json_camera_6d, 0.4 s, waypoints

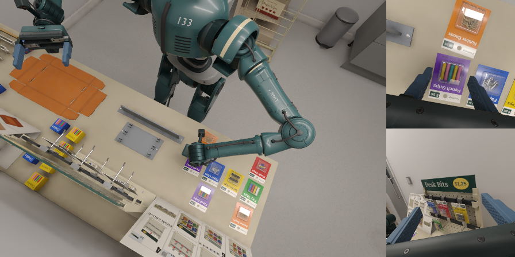R -420 -184 550, 17 90 -39, -98 12 -16, 110. L 16 123 856, 1 20 98, 91 40 -9, 66. Base. Camera 878, 9 -40 -91
{"right": {"position": [-0.420, -0.184, 0.550], "rotation": [0.096, -0.409, -0.907, -0.980, 0.120, -0.158], "gripper": 0.110}, "left": {"position": [0.016, 0.123, 0.856], "rotation": [0.413, -0.893, 0.181, 0.911, 0.403, -0.087], "gripper": 0.066}, "base": [0.000, 0.000, 0.000]}

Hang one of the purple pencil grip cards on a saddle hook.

{"right": {"position": [-0.420, -0.184, 0.550], "rotation": [0.096, -0.409, -0.907, -0.980, 0.120, -0.157], "gripper": 0.110}, "left": {"position": [0.014, 0.139, 0.883], "rotation": [0.410, -0.893, 0.183, 0.912, 0.398, -0.100], "gripper": 0.057}, "base": [0.000, 0.000, 0.000]}
